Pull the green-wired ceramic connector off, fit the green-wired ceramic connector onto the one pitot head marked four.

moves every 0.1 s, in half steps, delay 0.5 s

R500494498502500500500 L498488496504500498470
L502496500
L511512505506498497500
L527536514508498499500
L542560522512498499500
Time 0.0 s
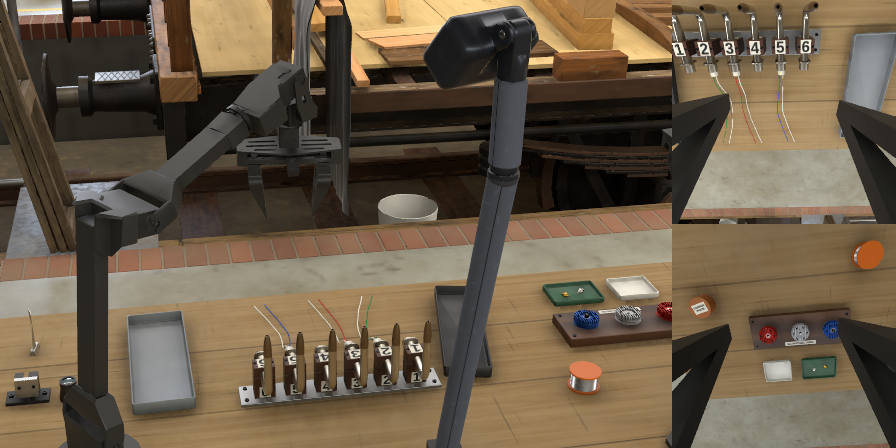C525 R644667626500600500401500488066 L480664605499600499401499488066

L557584529512496501500
L564604536514496503500
L570614540514496503500
L572618544516496503500
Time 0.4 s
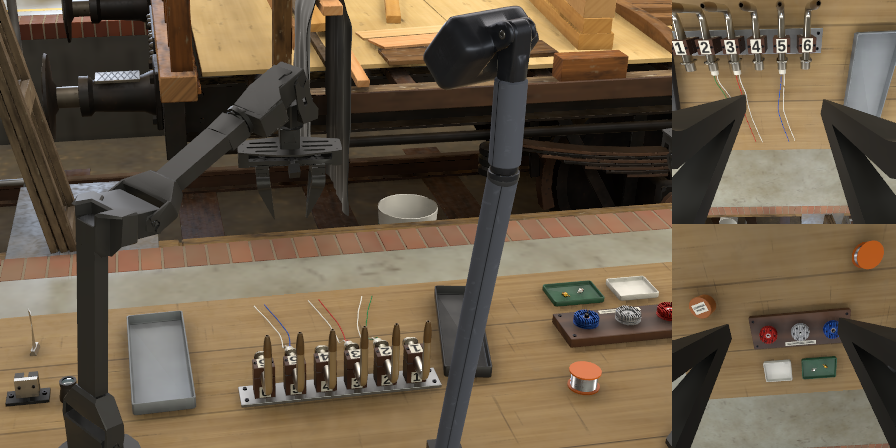C525 R644667626500600500401500488066 L481666606500600501401500487037

L574618545516496503500
L574616545516496503500
L574612545516496501500
L578606545516496499500
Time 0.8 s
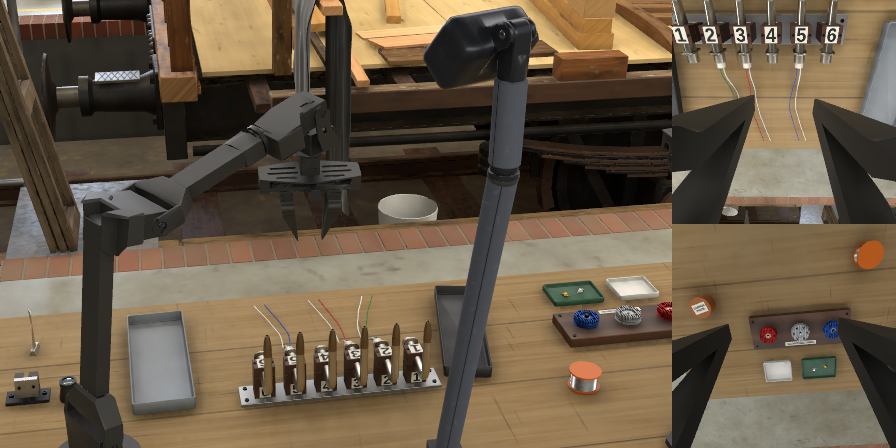C525 R644667626500600500401500488066 L490680611499600508401500485036

L574598543516496499500
L568590538514498499500
L559574535
L551560531
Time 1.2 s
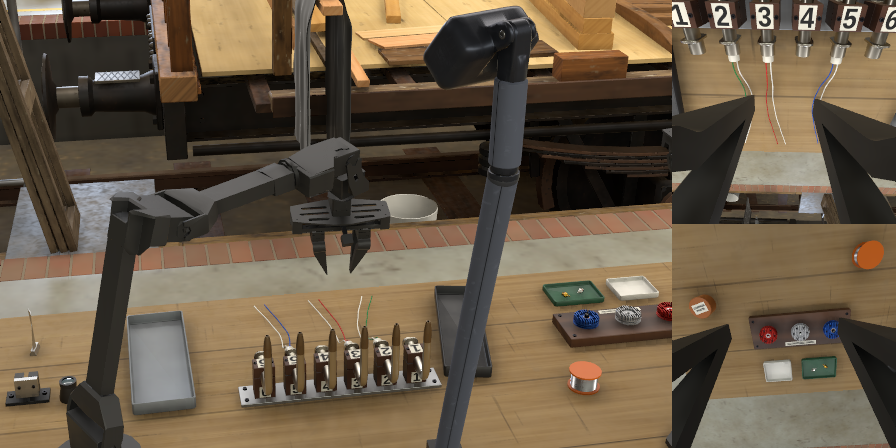C525 R644667626500600500401500488066 L501698618497599516402500482036

L541544526
L532528521
L523512514
hold
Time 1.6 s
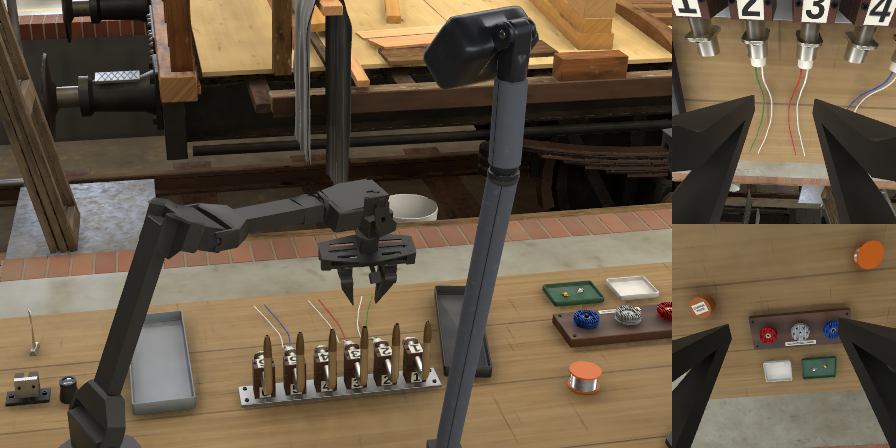C525 R644667626500600500401500488066 L511714624496598521402501480036

L513492507
hold
hold
L505498508504498498500
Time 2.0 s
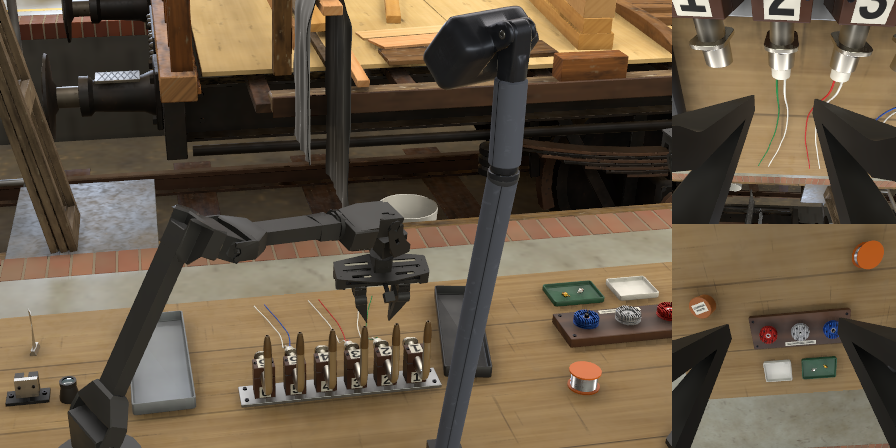C525 R644667626500600500401500488066 L515722627496598522402500480036

L497518510502496498500
L495536514502496500500
L492548517500494500500
L493548517
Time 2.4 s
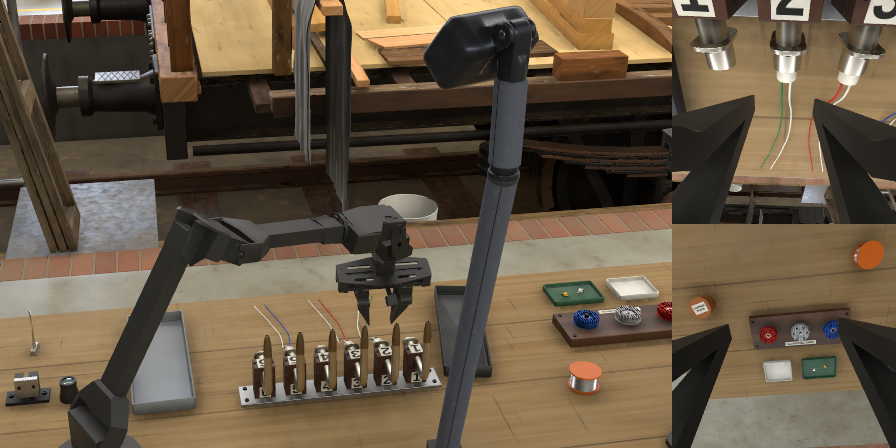C525 R644667626500600500401500488066 L516723627496597522402500480036

L495540514
L497528512
L497518510
L497510508
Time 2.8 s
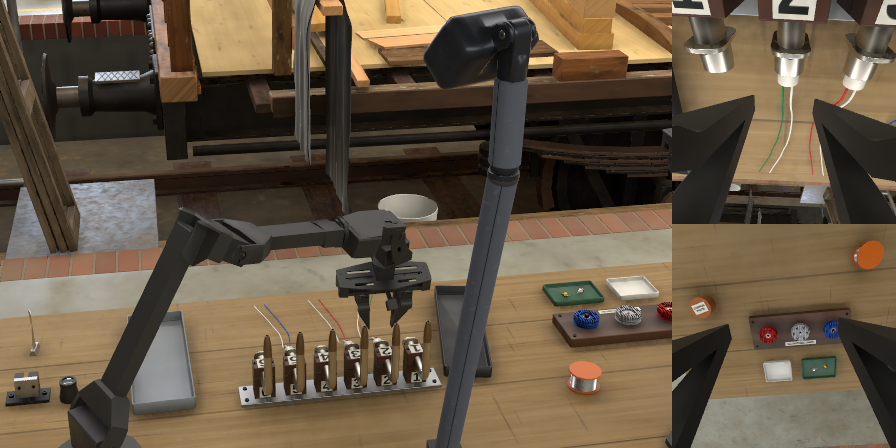C525 R644667626500600500401500488066 L516727628496597522402501479036

L497506506
L497502506
hold
hold
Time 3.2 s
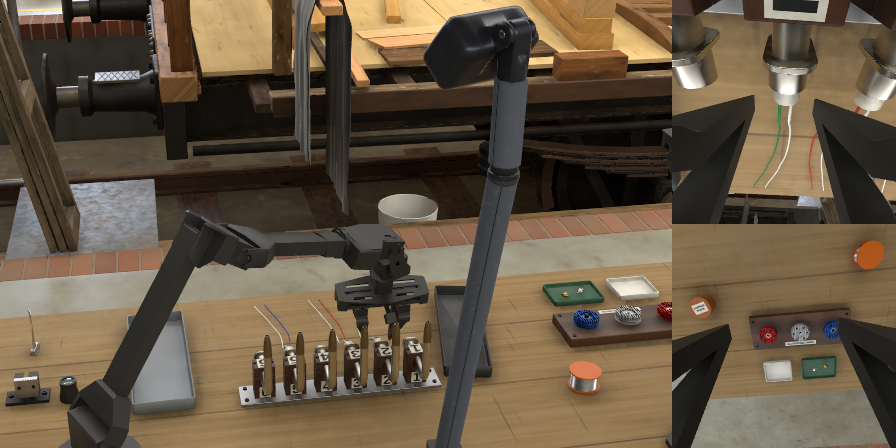C525 R644667626500600500401500488066 L515733629495598522403500477036

L498496504
L498496504502500500490
hold
L498496504502500500467
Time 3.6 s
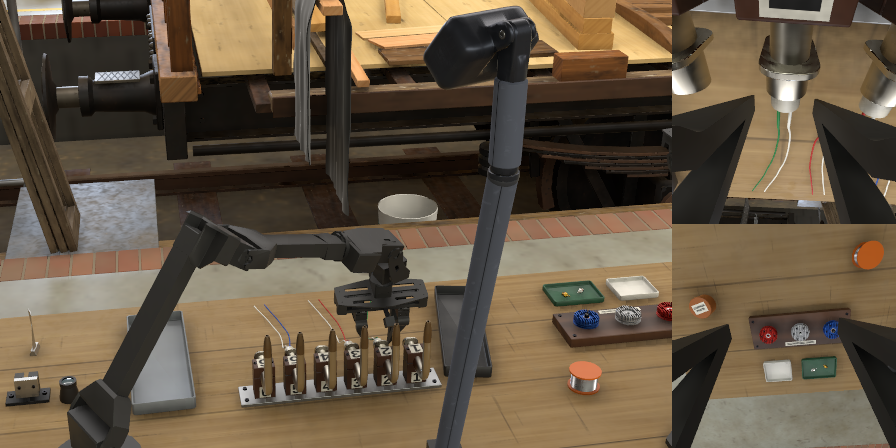C525 R644667626500600500401500488066 L515734630495598522403500477036

hold
hold
hold
hold
hold
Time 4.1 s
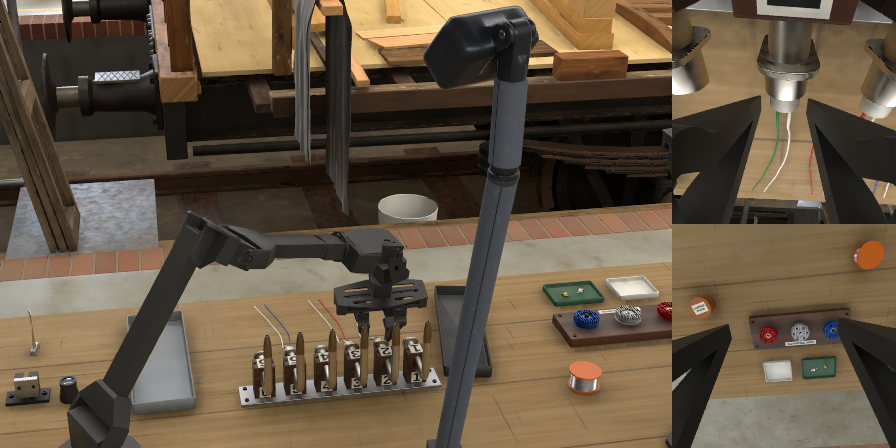C525 R644667626500600500401500488066 L515735630495598522403500477022

L486488527504496498500
L476482546506494497500
L473482557508492497500
L473482561
L479484554508496499500
L491486537504500500500
L513488513500504498500
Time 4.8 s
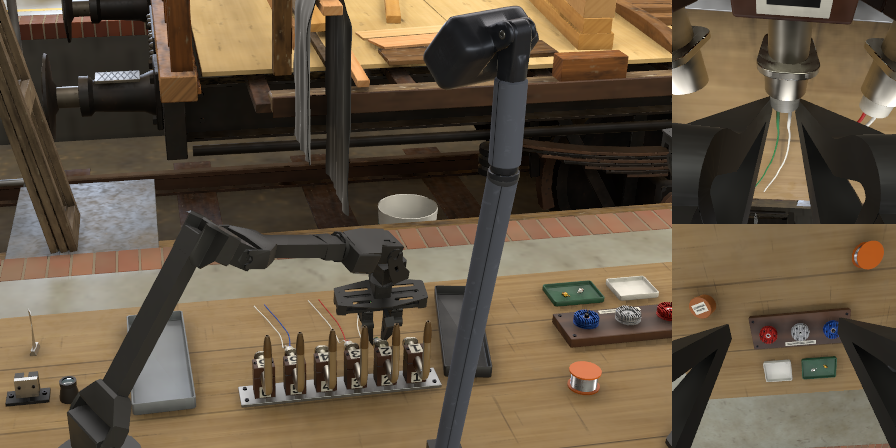C525 R644667626500600500401500488066 L515735630495598521403500477015

hold
hold
hold
L505474506504500496500
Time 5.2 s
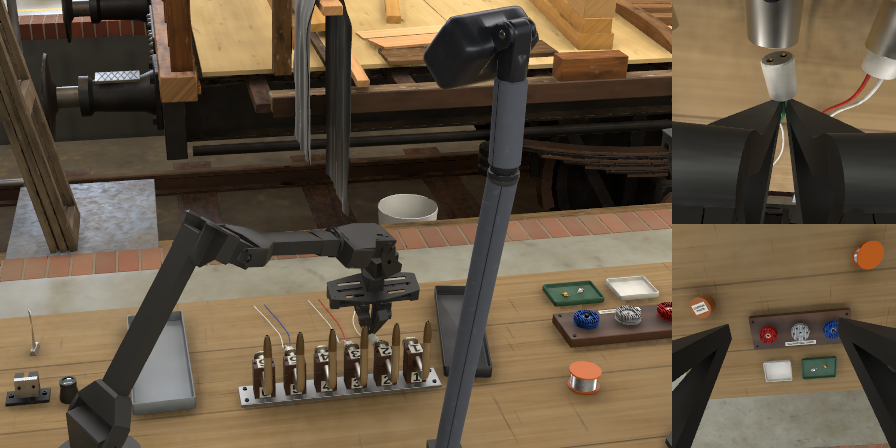C525 R644667626500600500401500488066 L512734636495597523403500475001

hold
hold
hold
hold
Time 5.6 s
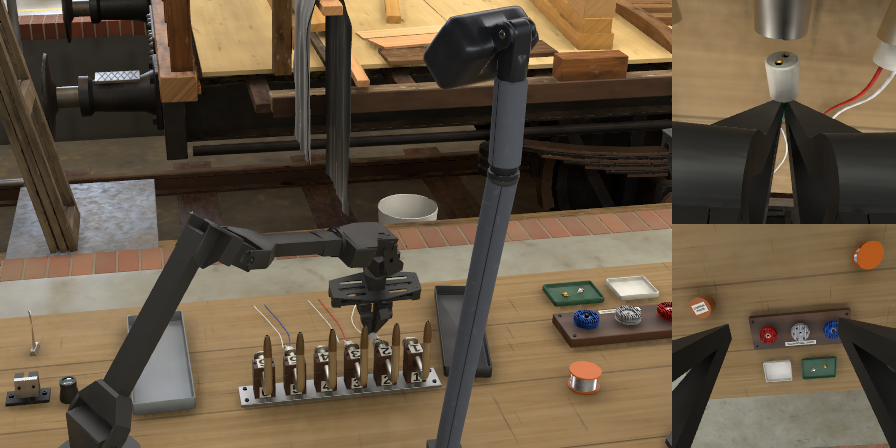C525 R644667626500600500401500488066 L513735637495597522403500476001

L511482515
L518490526
L523500536
L524510542
L524512542
L524510538
L521510532
L518508524504500496500
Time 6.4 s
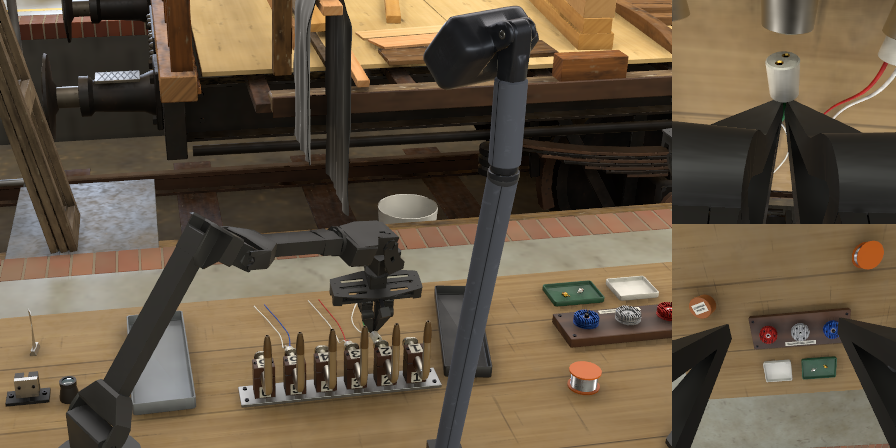C525 R644667626500600500401500488066 L514734638495597523403501476001

L512504519
L509500515
hold
hold
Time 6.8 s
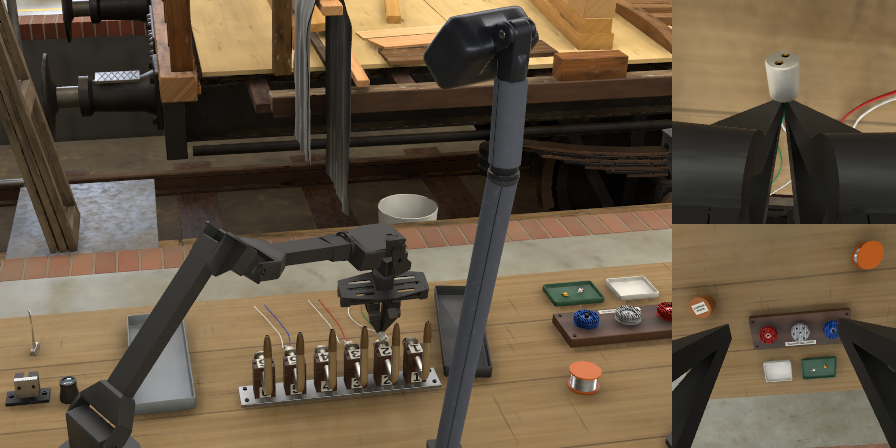C525 R644667626500600500401500488066 L517738643495597523403501476001

hold
hold
L503492506502500498500
L500500504
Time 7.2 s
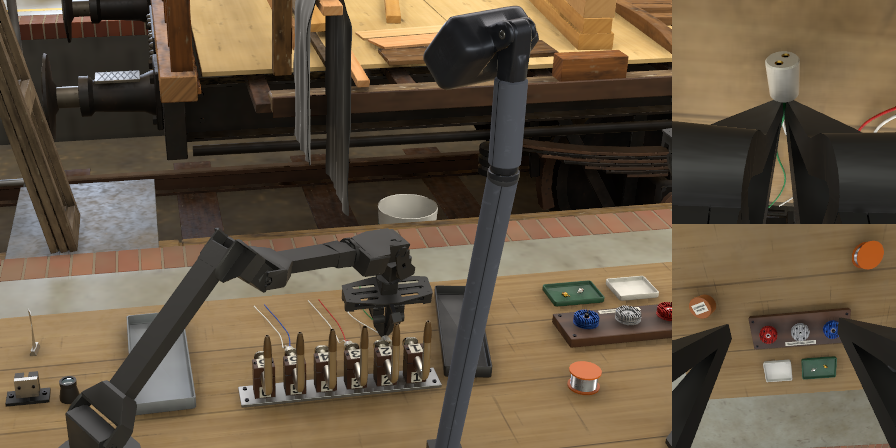C525 R644667626500600500401500488066 L519742645495597523403501476001

L500502504
L498502502502500498527
hold
hold
hold
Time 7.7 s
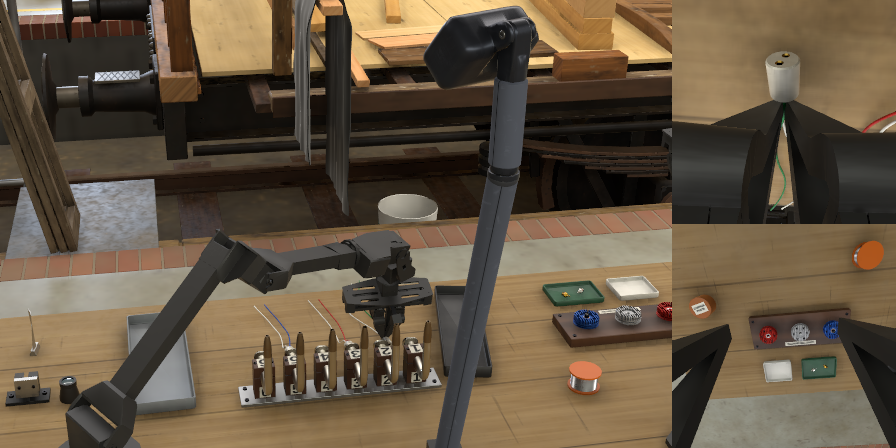C525 R644667626500600500401500488066 L519742645495597523403501476001

L498490504500500500500
hold
hold
hold
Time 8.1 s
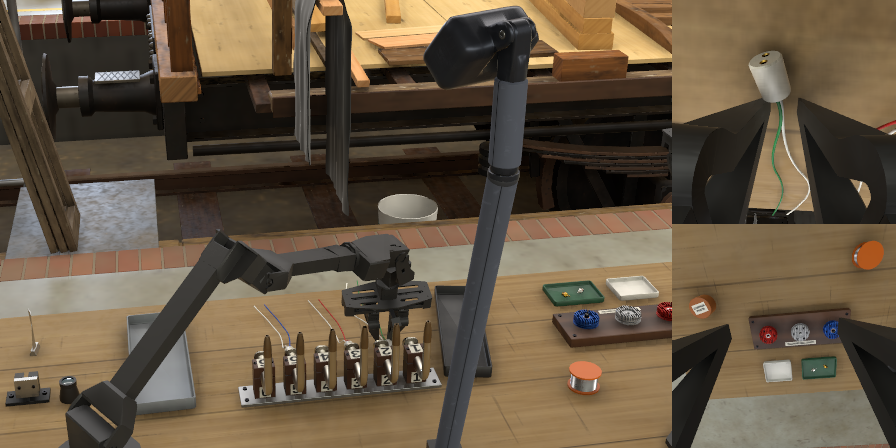C525 R644667626500600500401500488066 L519744645496597523403501476025

hold
L503472506503498494500
L502458504505496488500
L504446504506494477500
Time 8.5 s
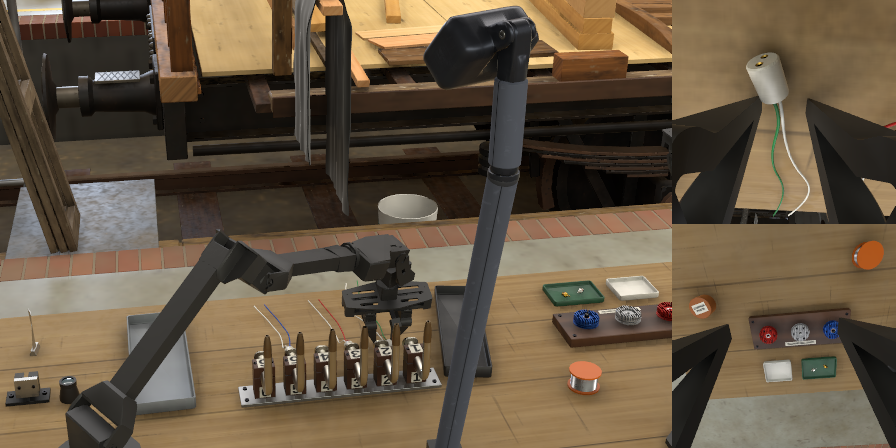C525 R644667626500600500401500488066 L518744645495597522403501477027

L504438502505490467500
L504434500504486459500
L506430497506484451500
L506426499507482447500
L506424501507482445500
L504426504507482447500
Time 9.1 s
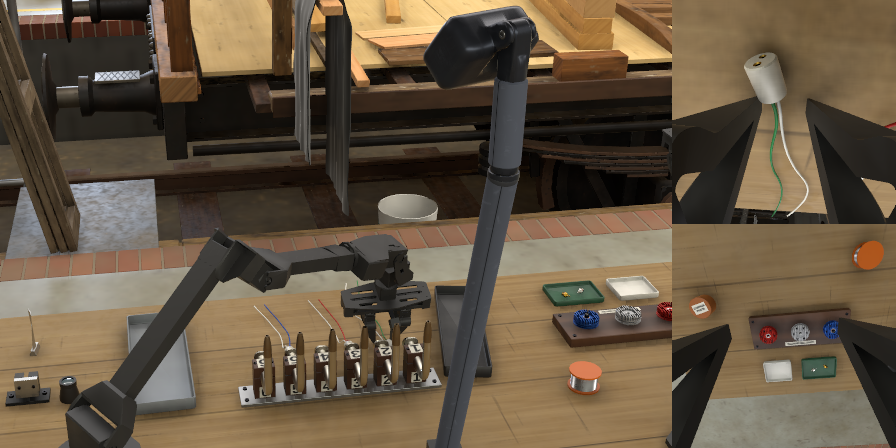C525 R644667626500600500401500488066 L518744645499598522403505475027

L502428504507484449500
L501430506508486453500
L503432506506486457500
L503434506506488461500
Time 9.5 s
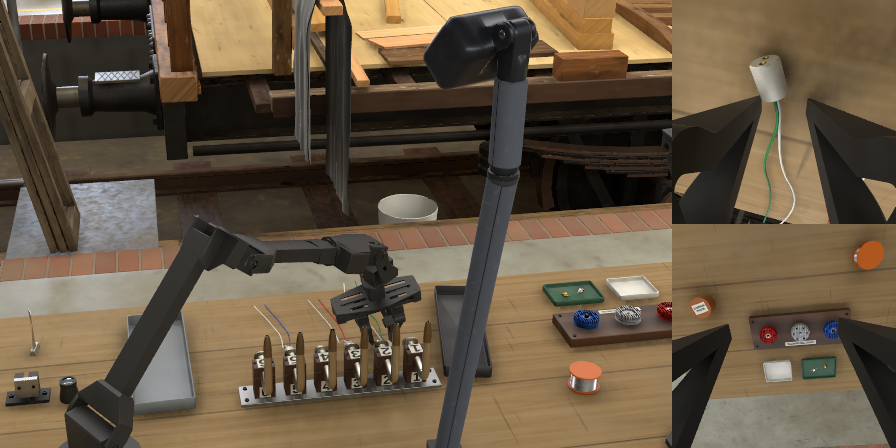C525 R644667626500600500401500488066 L518742643517596521408523468028

L503436506507488465500
L501438506507490471500
L501438508508492477500
L501440508508494483500
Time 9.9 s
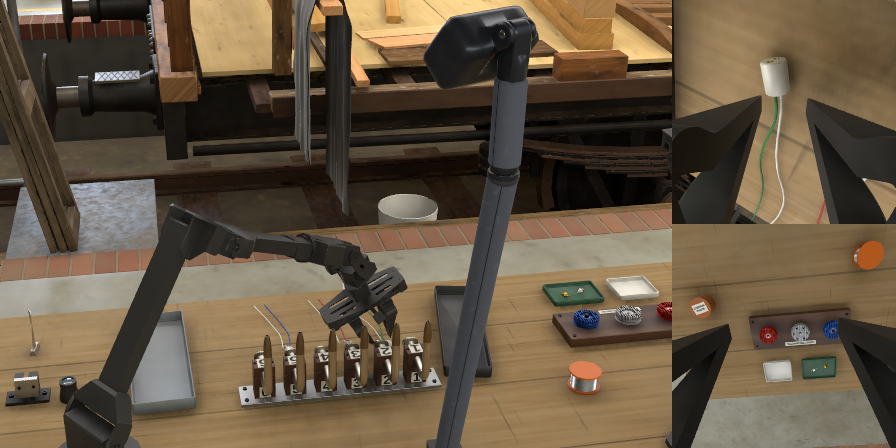C525 R644667626500600500401500488066 L518740642536590522419542460028

hold
hold
hold
hold
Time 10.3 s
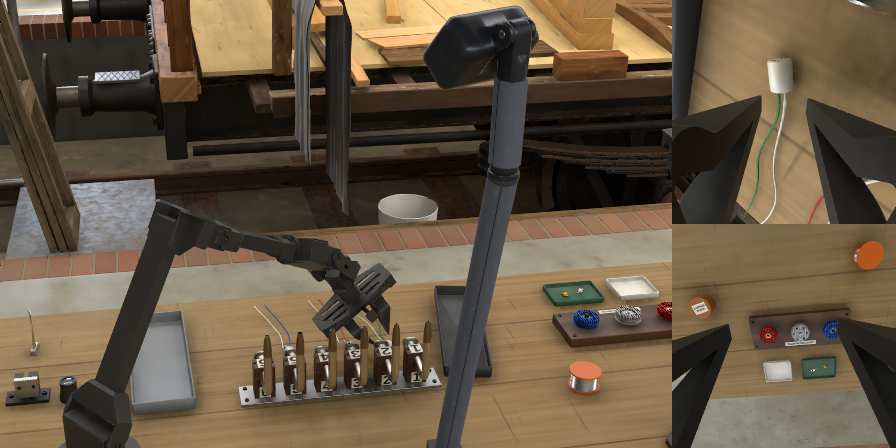C525 R644667626500600500401500488066 L518739641547585524428553456028

L511462513507506491495
L518476516507510491500
L522492516505514491500
L521510514503512494500
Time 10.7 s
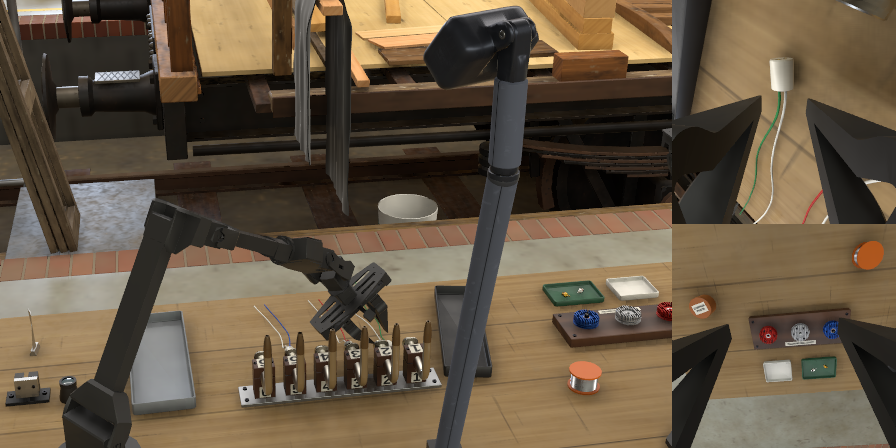C525 R644667626500600500401500488066 L518739641549583525430555454028

L521518510
L519508508
L517496507
L515488507
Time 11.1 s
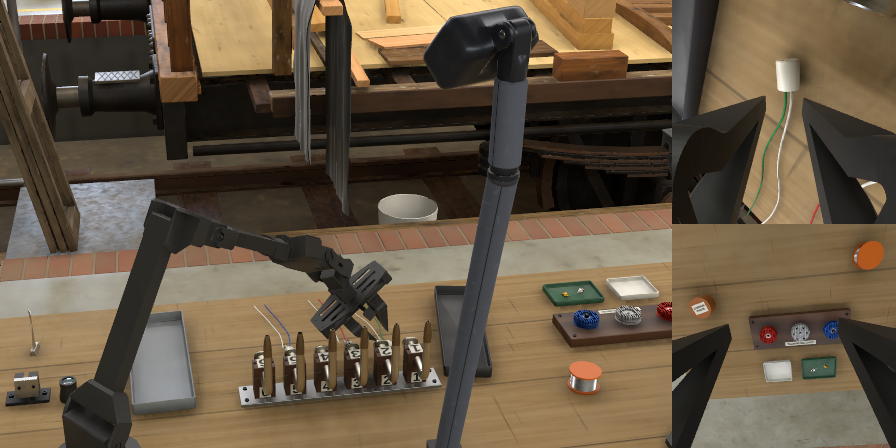C525 R644667626500600500401500488066 L519737642552582524429557459023

hold
hold
L511486509504500498496
L513486509
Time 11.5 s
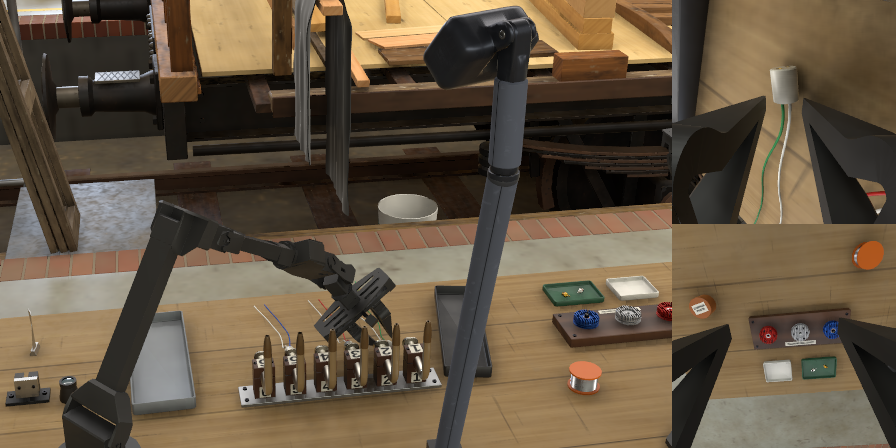C525 R644667626500600500401500488066 L521742642553582521428557460023

L515488511
L517490508
L515490509
hold
hold
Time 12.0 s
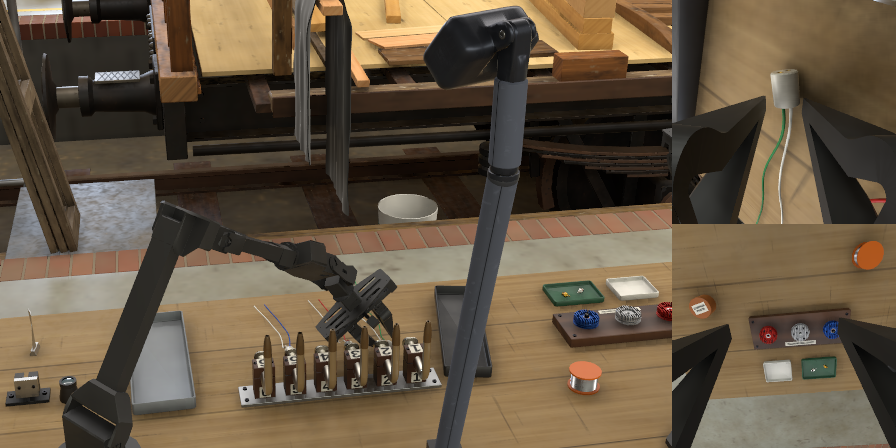C525 R644667626500600500401500488066 L521742642553582521428557460019

hold
hold
hold
L509486505504500498481
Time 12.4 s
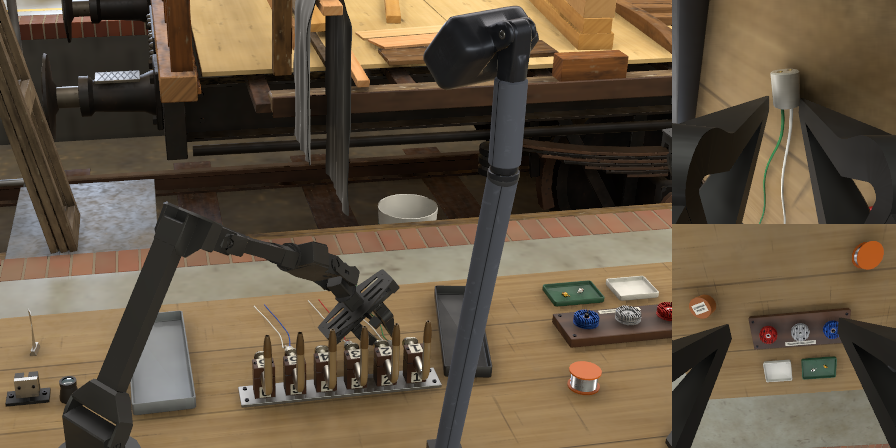C525 R644667626500600500401500488066 L522743642553582522428557461019

hold
hold
hold
L509482505
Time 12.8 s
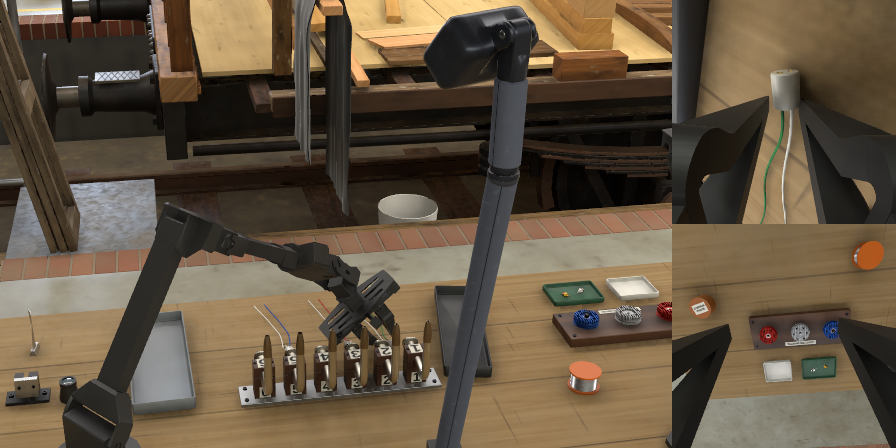C525 R644667626500600500401500488066 L522743643553582522428557461019

L509456505506500495500
L511424507509500493500
L511408507509502491500
L513400507
L513402511
hold
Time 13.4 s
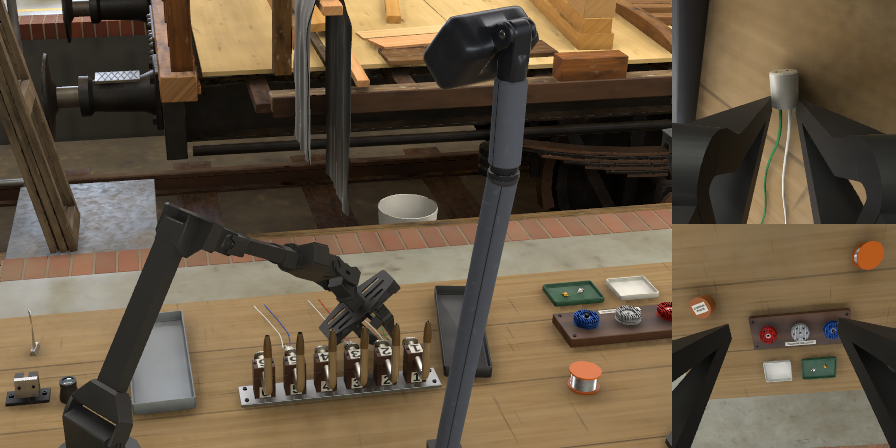C525 R644667626500600500401500488066 L522743643553582522428557461015

hold
hold
L509442509506502499500
L505450506501506508500
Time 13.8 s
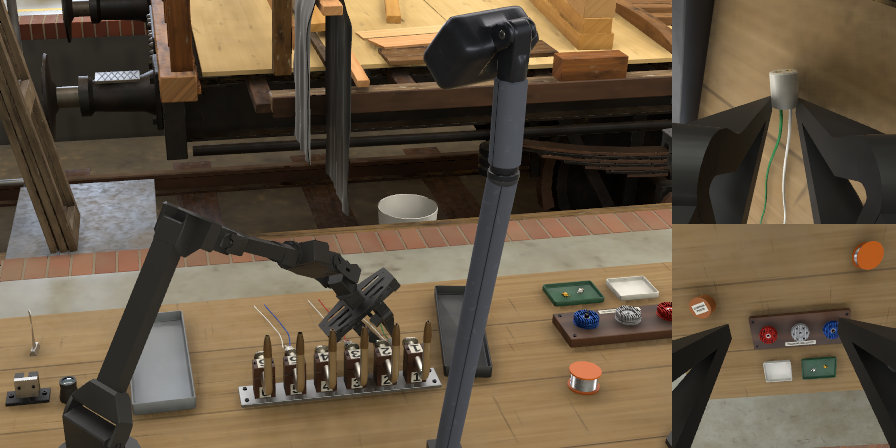C525 R644667626500600500401500488066 L522740642553582521428557460015

L500450502496508518500
L496450496492512527500
L489450493489514533500
L483450490487514537500
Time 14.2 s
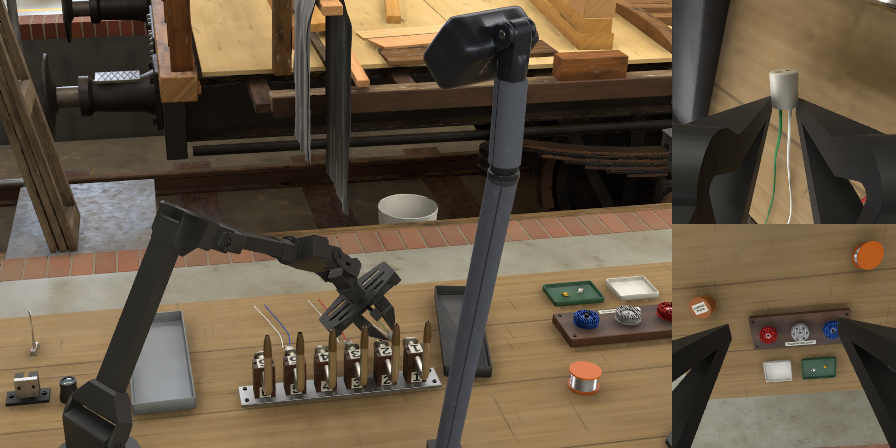C525 R644667626500600500401500488066 L522738642553582521428557461015

L473450486486514539500
L462452483486514539500
L450458482486516539500
L442466485486514539500
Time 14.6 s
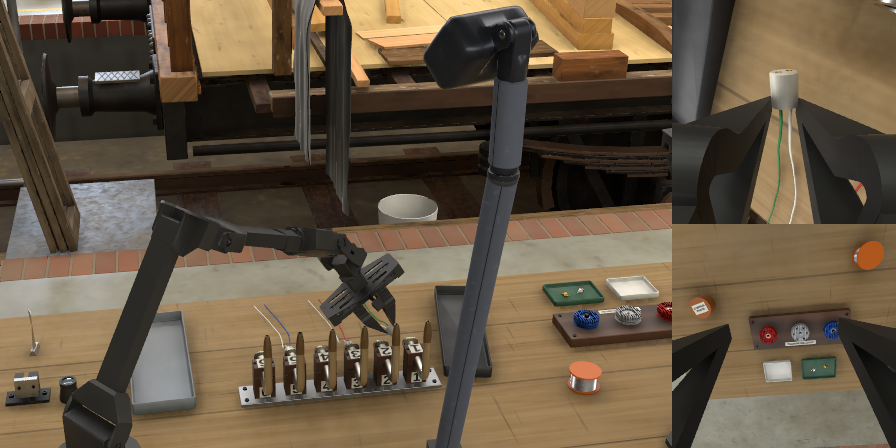C525 R644667626500600500401500488066 L521734641545588515421547461015

L439474490485514537500
L437480490485514537500
L435486492485514537500
L437490492485514537500
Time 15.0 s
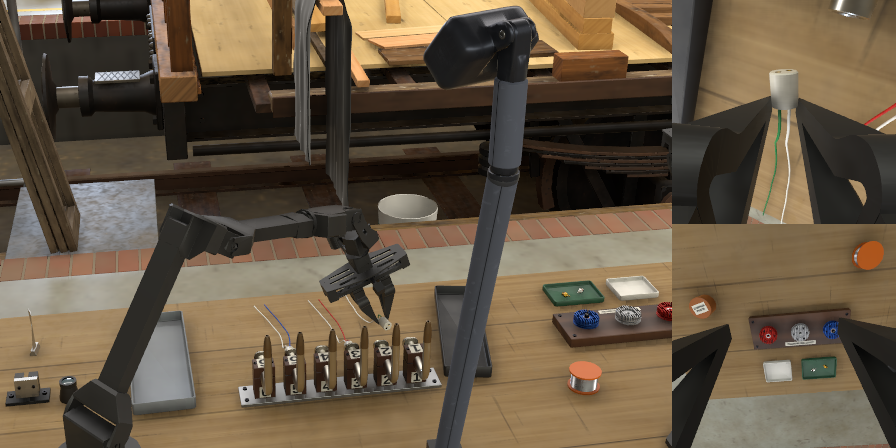C525 R644667626500600500401500488066 L516729639525597504410525464015

L443496491485516537500
L451500490486516539500
L459506492486516539500
L467510491486516539500
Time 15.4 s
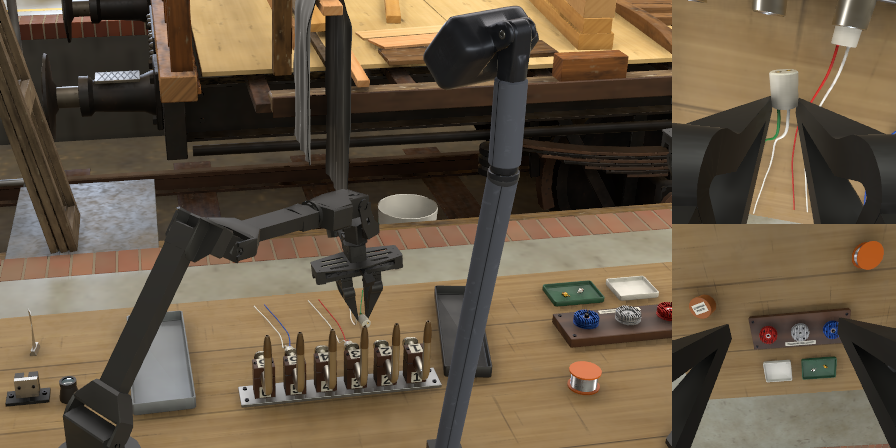C525 R644667626500600500401500488066 L507726636504600493404501471015

L475512494487514537500
L480512496489512533500
L486508497491510529500
L490504497492508523500
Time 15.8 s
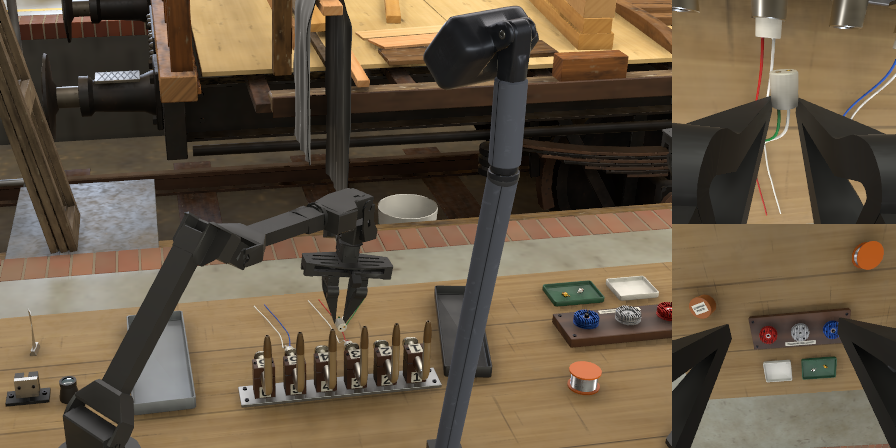C525 R644667626500600500401500488066 L497728634481597485404478480015

L495492494497506512500
L501480494502504504500
L506468495506502497500
L506460495508502495500
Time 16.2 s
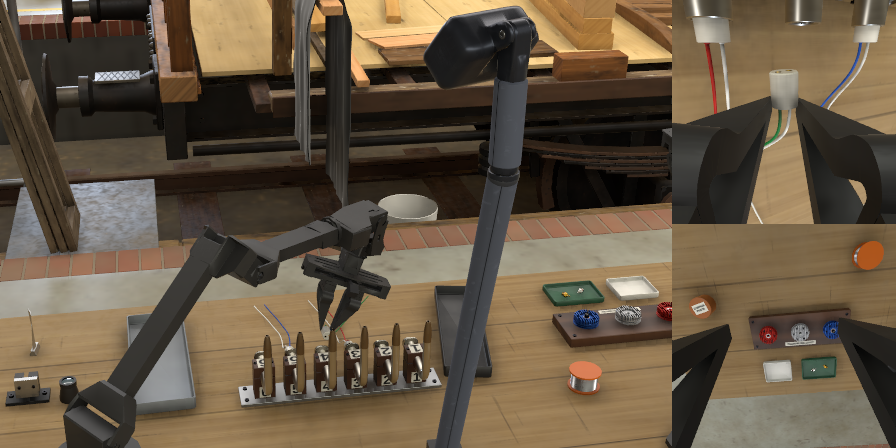C525 R644667626500600500401500488066 L493731633461590479410458489015

L506456497507500493500
L508452499
hold
hold
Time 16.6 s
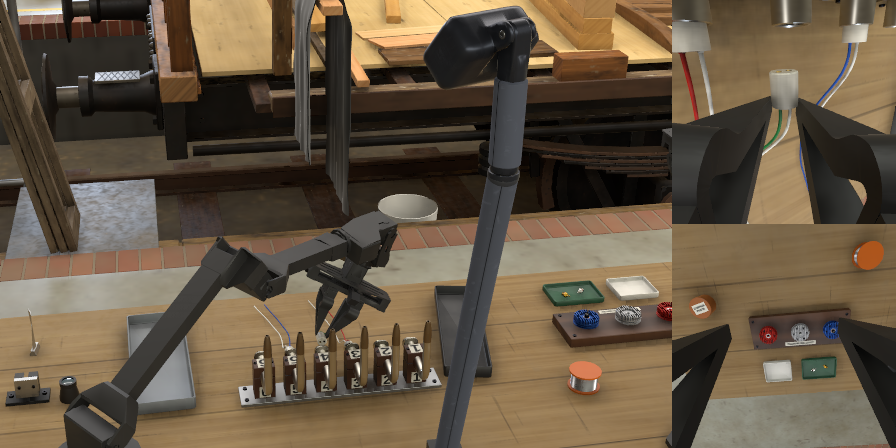C525 R644667626500600500401500488066 L492733632453585477413451493015

hold
L503448494
L499448484
L499450484
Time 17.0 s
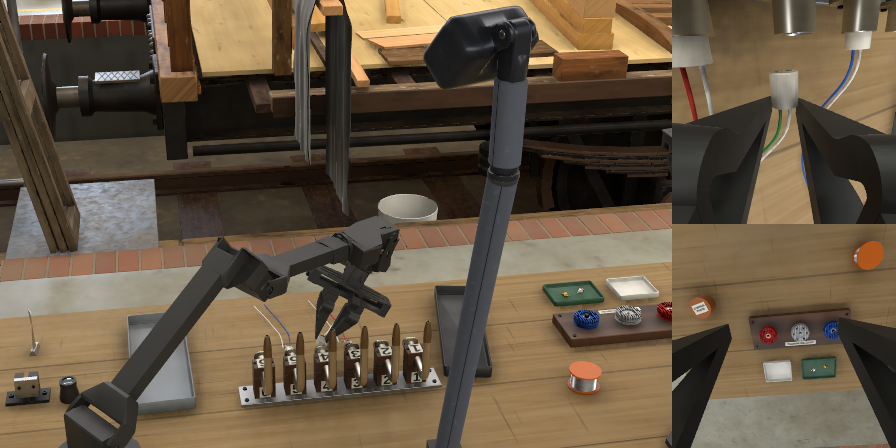C525 R644667626500600500401500488066 L492734631452585476414450494015

L503450488
L505452493
L506452495
hold
hold
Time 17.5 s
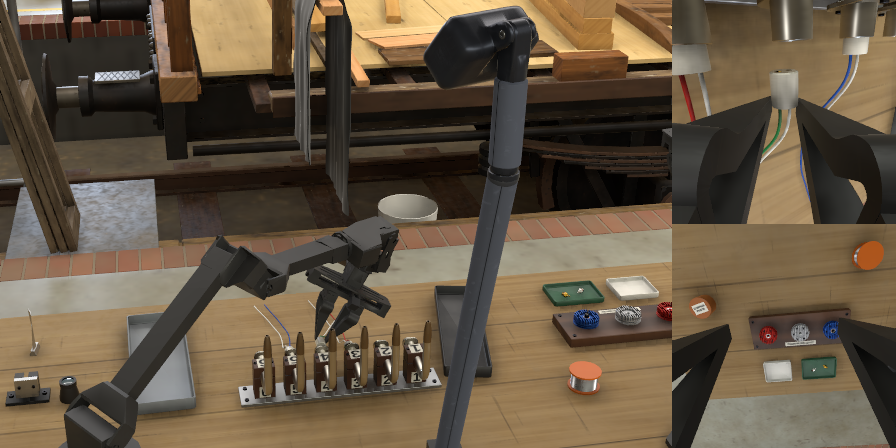C525 R644667626500600500401500488066 L491733629452585476414450494015

hold
hold
L508454501
L510454499
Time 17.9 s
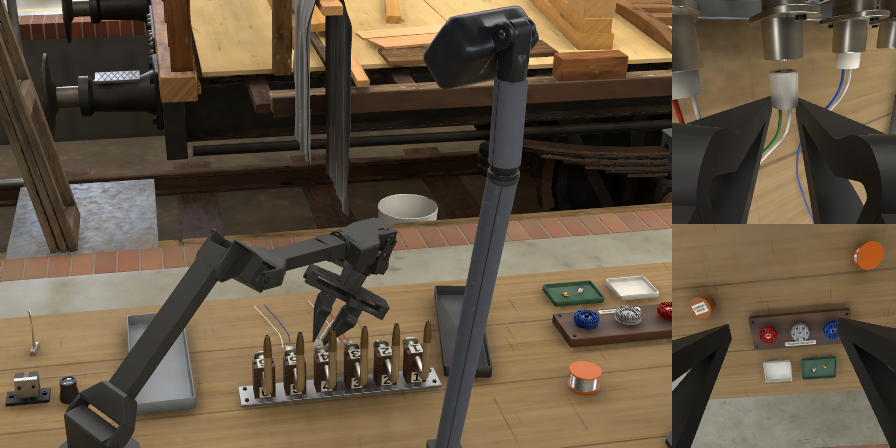C525 R644667626500600500401500488066 L490733628452585476414450494015

L510454497
L510454495
L511454493
L513454491
L513454493
hold
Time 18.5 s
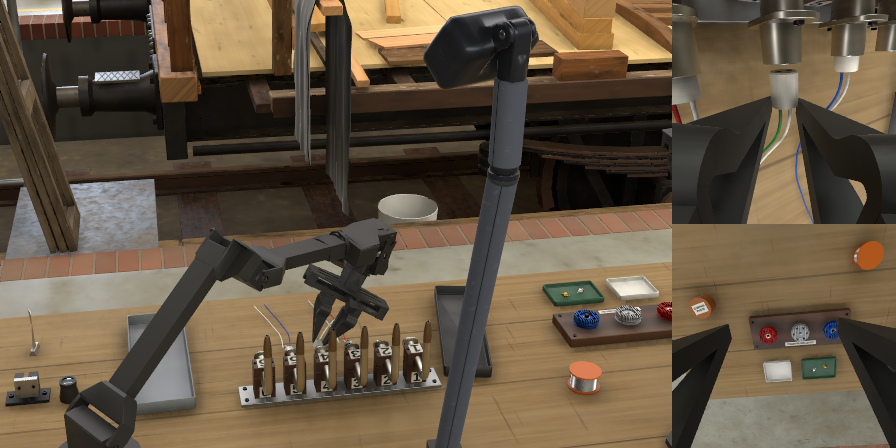C525 R644667626500600500401500488066 L491733627452585476414450494015

L512454497507502491500
hold
hold
L517456488505504491500
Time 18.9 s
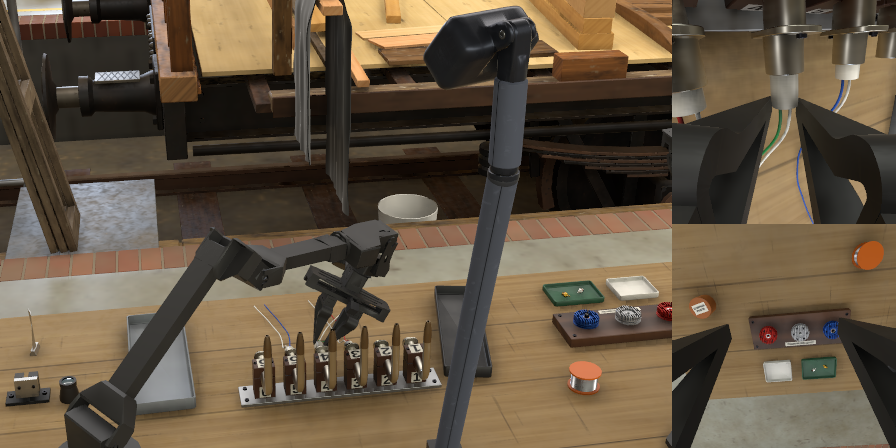C525 R644667626500600500401500488066 L491733626452585477414450493015

L522456482503506492500
L528458473501506492500
L533458465499508492500
L538458456
L543458446497510490500
L549458441495510490500
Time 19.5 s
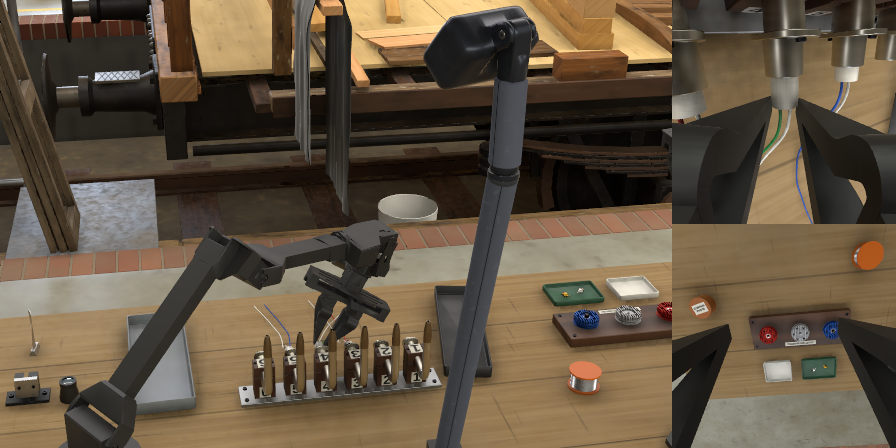C525 R644667626500600500401500488066 L491733626452585477414450494015

L553460439
L553460441495512488500
L547462447495510488500
L524472478499504490500
